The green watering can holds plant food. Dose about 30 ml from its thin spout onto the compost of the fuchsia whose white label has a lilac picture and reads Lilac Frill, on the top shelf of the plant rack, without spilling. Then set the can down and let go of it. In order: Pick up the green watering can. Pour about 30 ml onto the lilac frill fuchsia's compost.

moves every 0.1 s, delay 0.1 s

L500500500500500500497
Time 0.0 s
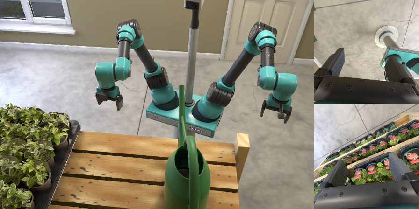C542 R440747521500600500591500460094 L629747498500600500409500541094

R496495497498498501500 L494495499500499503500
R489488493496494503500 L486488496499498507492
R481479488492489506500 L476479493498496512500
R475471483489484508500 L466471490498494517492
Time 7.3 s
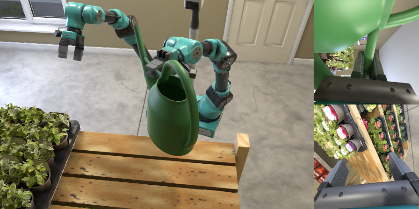C542 R403684529483578440532562572094 L488648457429495430494401513015

R512487510501487510500 L477495513495492498500
R512488509501486509500 L476498513495492498500
R512489507500486508500 L474504511496491498500
R513488507500486509500 L473508510495489497500
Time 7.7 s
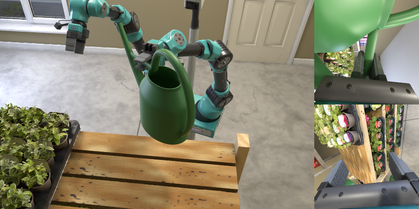C542 R408679534485577438507564577094 L478647463440494421490402514015

R513489506500486509500 L470513510493488497500
R514491504500486508500 L469519508492487497500
R514491504499486507500 L469525507492487497500
R514492504499485507500 L470529506492486496500
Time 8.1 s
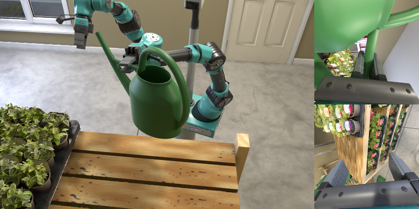C542 R414674536488575434482563575094 L465654468457490410484403518015

R516492503499484507500 L471533507493485495500
R516494502500484507500 L473536507494485494500
R516496502500484506500 L475538509495485493500
R515497502499484505500 L475538511497485492500
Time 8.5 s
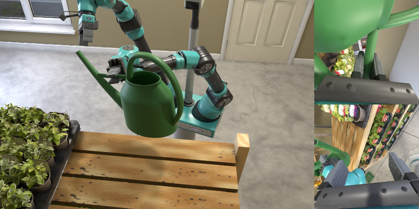C542 R421671537496573432458560567094 L453670471479485403474406521015

R515498503499483505500 L476536515498484492500
R515500502500483504500 L476537518499485492500
R515501503500483503500 L477535522499486493500
R515503502499482502500 L478533524499487494500
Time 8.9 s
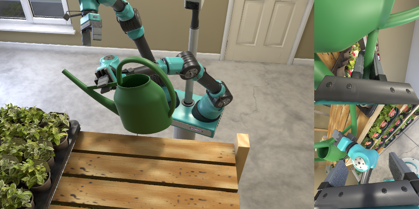C542 R428671538509573432438557553094 L443687479501485401462409514015

R513504504499483501500 L478532527499489494500
R513505504500483501500 L479531529499491494500
R512505505500483500500 L479531531499491495500
R510505504499485499500 L480531532499492495500
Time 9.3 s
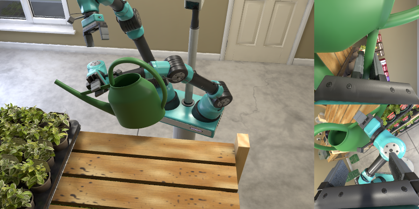C542 R434672540525573436425556534094 L434701492517483403456410508015

R507504504499488499500 L481531532499494494500
R506503503500491499500 L483530533499495494500
R503503502500495499500 L485529531500495494500
R501501501500498500500 L487526529500496494500
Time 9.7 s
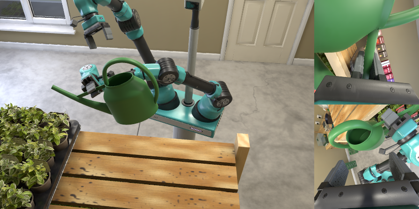C542 R437674541536571440421558521094 L426715507526481405453412504015

R500500500 L490523524500497493500
L492520520500497493500
L495516516
R500500500 L495512513501499496500
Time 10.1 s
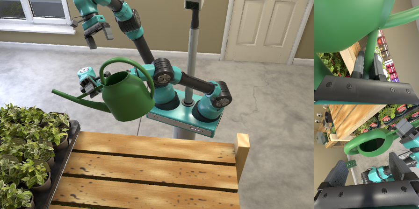C542 R437674541537572440421557520094 L421726519530479407448414502015

L497506508501499496500
L499502503
hold
L500499500501500496500
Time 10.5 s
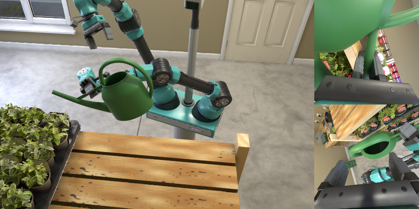C542 R437674541537572440421557520094 L421728521531480407447415501015

L500499500501500495500
hold
L500499499501500497500
hold
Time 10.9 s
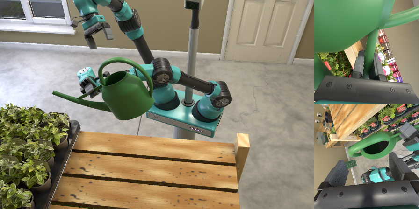C542 R437674541537572440421557520094 L421728521531480407446416500015

hold
R492503496498502500500 L505493495500499496500
R483505490496505500500 L511487488501499496500
R474508485495508500500 L518480480501499496500
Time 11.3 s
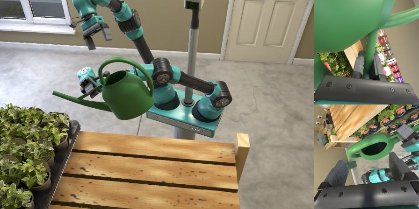C542 R435675540535570438421558521094 L422726519531480407445417499015

R468510482493511501500 L523475477501498496500
R462512479491512501500 L525472473
R459512478491513501500 L527470471501498496500
R458513477491514501500 L527471470501497495500
